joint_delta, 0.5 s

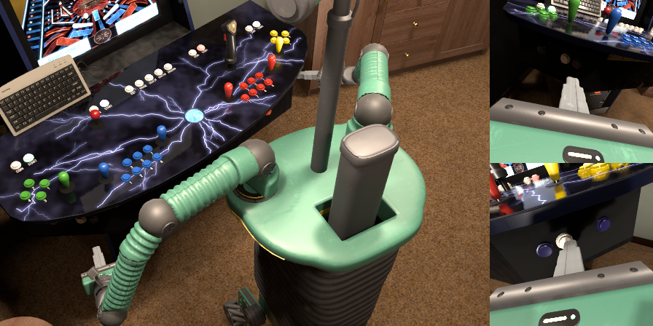R joints 39 89 4 57 -93 -69 36, 662 -346 917, 73 63 -26, 65 -76 0, 0. L joints 103 81 0 69 67 86 -152, 199 659 946, 96 -9 -26, -9 -100 0, 0. Torso joints 750. Base. Camera -775 666 2280, 60 -31 -74, -47 -88 -1

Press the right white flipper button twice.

R505501494497498492502501 L500501500498500501501501 B500500500
